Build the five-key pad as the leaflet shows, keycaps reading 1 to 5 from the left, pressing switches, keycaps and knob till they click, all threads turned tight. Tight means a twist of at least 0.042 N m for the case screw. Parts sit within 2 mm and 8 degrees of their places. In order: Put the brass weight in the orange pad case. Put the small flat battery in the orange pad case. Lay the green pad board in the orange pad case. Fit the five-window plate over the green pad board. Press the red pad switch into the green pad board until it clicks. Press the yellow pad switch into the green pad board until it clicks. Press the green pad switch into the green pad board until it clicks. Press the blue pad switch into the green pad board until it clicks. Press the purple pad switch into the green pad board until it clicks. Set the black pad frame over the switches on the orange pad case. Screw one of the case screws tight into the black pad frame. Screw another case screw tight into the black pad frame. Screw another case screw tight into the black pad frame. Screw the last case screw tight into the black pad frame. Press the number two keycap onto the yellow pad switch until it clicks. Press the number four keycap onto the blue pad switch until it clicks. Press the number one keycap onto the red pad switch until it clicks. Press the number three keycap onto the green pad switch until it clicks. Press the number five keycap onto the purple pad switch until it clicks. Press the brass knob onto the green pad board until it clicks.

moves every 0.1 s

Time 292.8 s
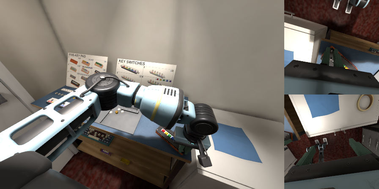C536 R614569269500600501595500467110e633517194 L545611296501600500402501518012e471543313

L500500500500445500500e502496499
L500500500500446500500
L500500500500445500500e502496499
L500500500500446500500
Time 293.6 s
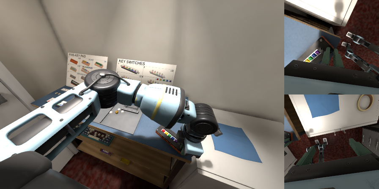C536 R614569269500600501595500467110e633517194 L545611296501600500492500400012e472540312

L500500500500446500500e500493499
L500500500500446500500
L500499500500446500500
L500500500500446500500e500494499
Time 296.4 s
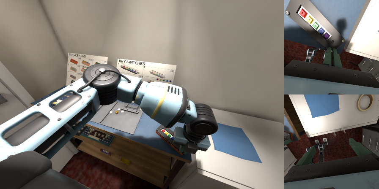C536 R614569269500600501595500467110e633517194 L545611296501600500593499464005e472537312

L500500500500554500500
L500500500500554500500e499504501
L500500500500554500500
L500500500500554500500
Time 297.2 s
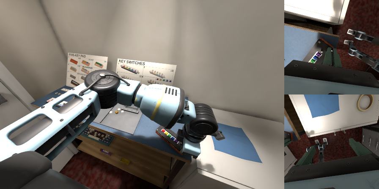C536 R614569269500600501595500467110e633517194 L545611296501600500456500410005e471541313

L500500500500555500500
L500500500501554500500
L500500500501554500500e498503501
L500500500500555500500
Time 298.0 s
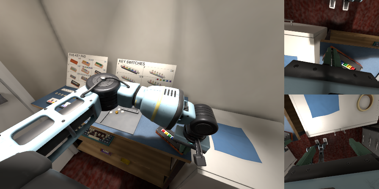C536 R614569269500600501595500467110e633517194 L545611296501600500414501552005e471544313

L500499500500555500500
L500499500500554500500
L500499500500554500500e500499500
L500499500500554500500
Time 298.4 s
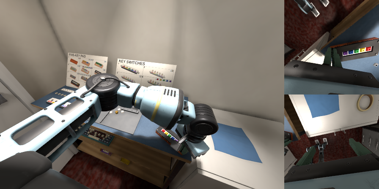C536 R614569269500600501595500467110e633517194 L545611296501600500481500598005e471544313

L500499500500543500500
L500500500500520500500
hold
hold
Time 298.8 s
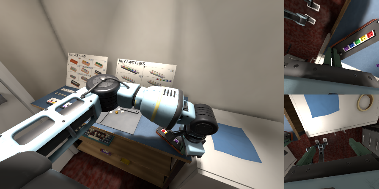C536 R614569269500600501595500467110e633517194 L545611296501600500509500600005e471545313

L500499500500500500510
L500499500500500500507
hold
hold
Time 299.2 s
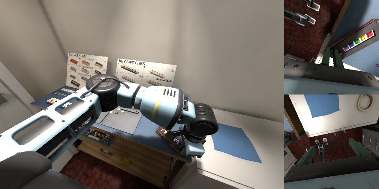C536 R614569269500600501595500467110e633517194 L545611296501600500509500600012e471545313

L500500500500496500500
L500500500500477500500
L500500500500457500500e500497500
L500500500500447500500
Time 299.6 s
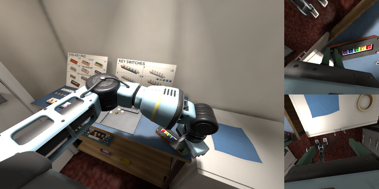C536 R614569269500600501595500467110e633516194 L545611296501600500465500594012e471544313

L500500500500446500500e499498500
L500500500500445499500
L500500500500446500500e499497500
L500500500499445500500
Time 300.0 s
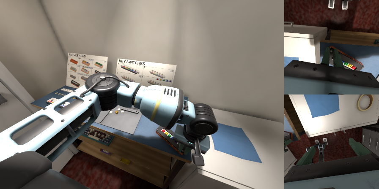C536 R614569269500600501595500467110e633517194 L545611296501600500407501537012e471543313

L501500500500445500500e501495499
L500500500500446500500
L500500500500446500500
L499500500500445500500e500497500
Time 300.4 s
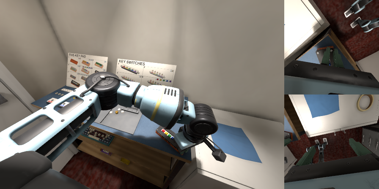C536 R614569269500600501595500467110e633517194 L545611297501600500410501457012e471543313

L500500500500446500500
L500500500500445500500e502495499
L500500500499446500500
L500499500499446500500e502495499
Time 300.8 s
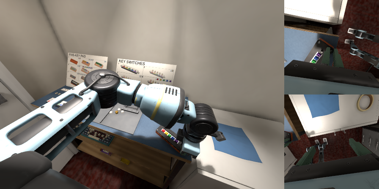C536 R614569269500600501595500467110e633517194 L545611296501600500471500404012e471541313

L500500500500446500500
L500500500500446500500
L500500500500445500500e501495499
L500500500500445500500
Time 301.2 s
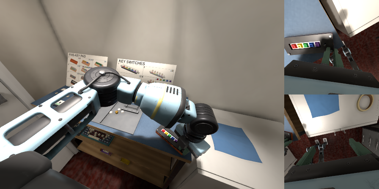C536 R614569269500600501595500467110e633517194 L545611296501600500551500414012e472539312

L500500500500446500500
L500500500500446500500e500494499
L500500500500445500500
L500500500500445500500e502493498
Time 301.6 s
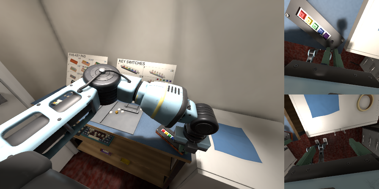C536 R614569269500600501595500467110e633517194 L545611296501600500598499480012e472537312

L500500500500446500500
L500500500500446500500
L500500500500446500500e502493498
L500499500500446499500
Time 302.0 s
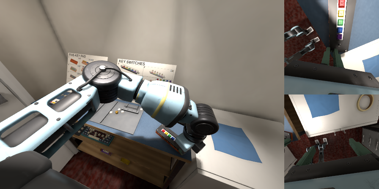C536 R614569269500600501595500467110e633517194 L545611297501600500581499559012e473534311

L500500500500450499500
L499501500500469500500e500495499
L500500500500489500500
hold
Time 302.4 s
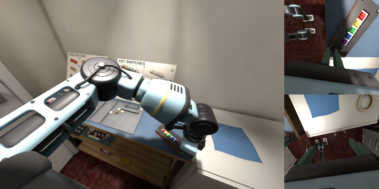C536 R614569269500600501595500467110e633517194 L545611296501600500553499585012e473532310

hold
L500500500500500500488
hold
hold
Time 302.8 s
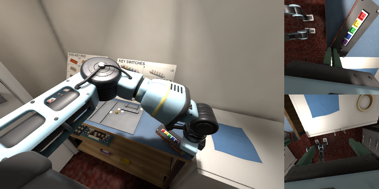C536 R614569269500600501595500467110e633517194 L545611296501600500553499585005e473532310

hold
L500500500500504500500
L500500500500523500500
L500500500500544500500
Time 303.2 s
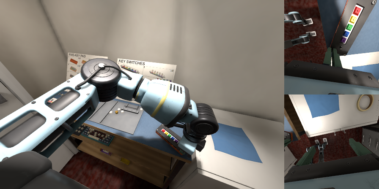C536 R614569269500600501595500467110e633517194 L545611296501600500572499569005e473532311

L500500500500553500500e498506502
L500500500500554500500
L500500500500555500500e500505501
L500500500500554500500
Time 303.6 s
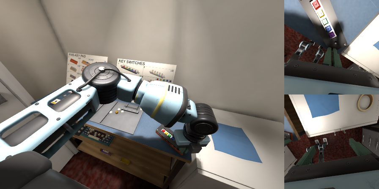C536 R614569269500600501595500467110e633517194 L545611296501600500600499494005e472535311

L500500500500555500500
L500500500500554500500e499505501
L500500500500553500500
L500500500500554500500
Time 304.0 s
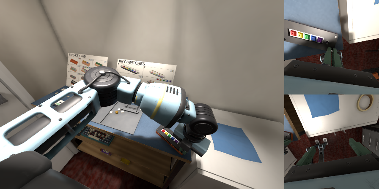C536 R614569269500600501595500467110e633517194 L545611297501600500563499423005e472538312

L500500500500555500500e501502500
L500500500501554500500
L500500500501554500500
L500500500500555500500
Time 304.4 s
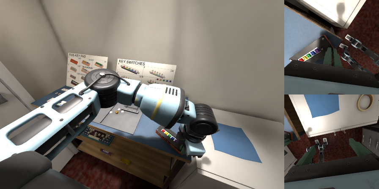C536 R614569269500600501595500467110e633517194 L545611296501600500485500401005e471540313

L500500500500554500500e501501500
L500500500500555500500
L500500500500555500500
L500500500500554500500e501503500
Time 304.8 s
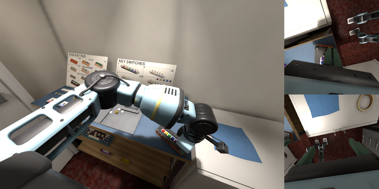C536 R614569269500600501595500467110e633517194 L545611296501600499417500444005e471542313

L500500500501554500500
L500500500501554500500
L500500500500555500500e500501500
L500500500500554500500
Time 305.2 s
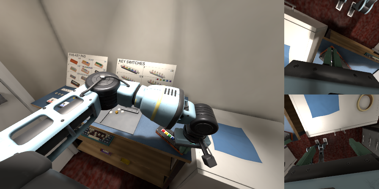C536 R614569269500600501595500467110e633517194 L545611296501600500403501523005e471543313

L500500500500555500500
L500500500500555500500e498502501
L500500500500554500500
L500500500500554500500
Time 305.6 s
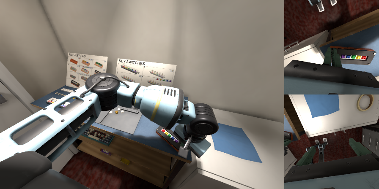C536 R614569269500600501595500467110e633517194 L545611296501600500451500587005e471544313

L501500500500554500500e499501500
L501500500500551500500
L500500500500532500500
L500500500500511500500
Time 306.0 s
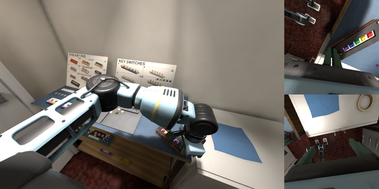C536 R614569269500600501595500467110e633517194 L545611296501600500509500600005e471545313

hold
hold
L500500500500500500510
L500500500500500500507
hold
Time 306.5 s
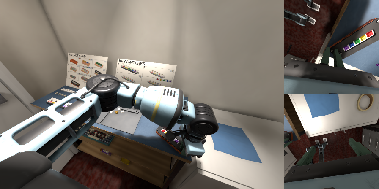C536 R614569269500600501595500467110e633517194 L545611296501600500510500600012e471545313

hold
L500500500500496500500
L500500500500477500500e500497500
L500500500500457500500
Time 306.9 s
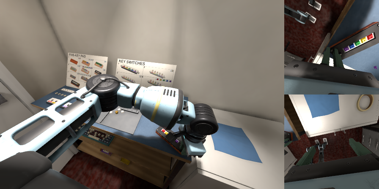C536 R614569269500600501595500467110e633517194 L545611296501600500495500600012e471544313

L500500500500448500500e499497500
L500500500500447500500
L500500500500447500500e499497500
L500500500500447500500
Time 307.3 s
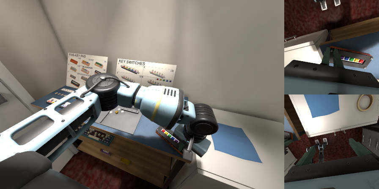C536 R614569269500600501595500467110e633517194 L545611296501600500425501566012e471543313

L500500500500447500500
L500500500500447500500e499497500
L500500500500447500500
L500500499500446500500e501495499
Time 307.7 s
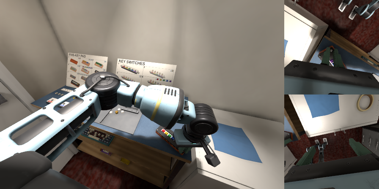C536 R614569269500600501595500467110e633517194 L545611296501600500400501490012e471543313

L500500500500447500500
L500500500500447500500
L500501500499447500500e500497500
L500500500500447500500
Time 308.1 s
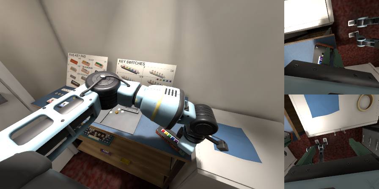C536 R614569269500600501595500467110e633517194 L545611296501600500438500421012e471541313

L500499500500447500500
L500500500500447500500e499497500
L500502501500446500500
L500502500500450500500e501495499
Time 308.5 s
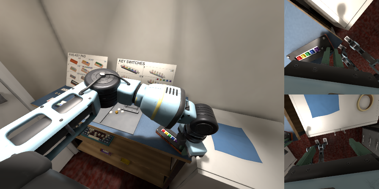C536 R614569269500600501595500467110e633517194 L545611296501600500515500401012e472540312

L500501500500470500500
L500501500500490500500
hold
hold
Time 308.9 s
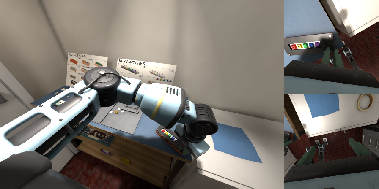C536 R614569269500600501595500467110e633517194 L545611296501600500541500409012e472539312

L501501500500500500488
hold
L500501500
hold
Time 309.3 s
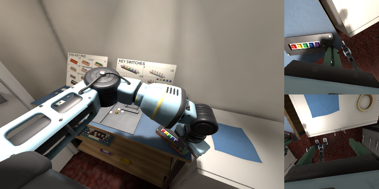C536 R614569269500600501595500467110e633517194 L545611296501600500542500409005e472539312

L500501500500504500500
L500501500500523500500
L500501500500543500500
L500501500500552500500e500502500
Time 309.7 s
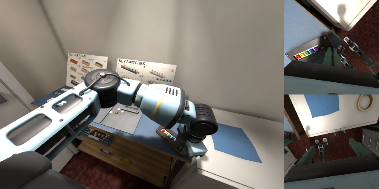C536 R614569269500600501595500467110e633517194 L545611296501600500500500400005e472540312

L500501500500554500500
L500501500500554500500
L500501500500553500500e499504501
L500501499500553500500
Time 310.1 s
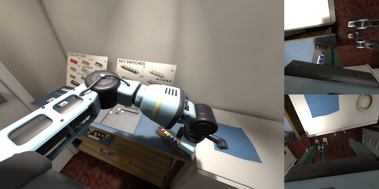C536 R614569269500600501595500467110e633516194 L545611296501600500428500431005e471541313

L500501499500553500500e500502500
L500501499500553500500
L500501499500553500500
L500501499500553500500e498504501
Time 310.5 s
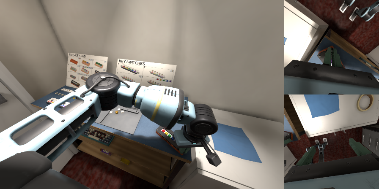C536 R614569269500600501595500467110e633517194 L545612297501600500400501505005e471543313

L500501499500553500500
L500501499500553500500e500501500
L500501499500553500500
L500501500500553500500
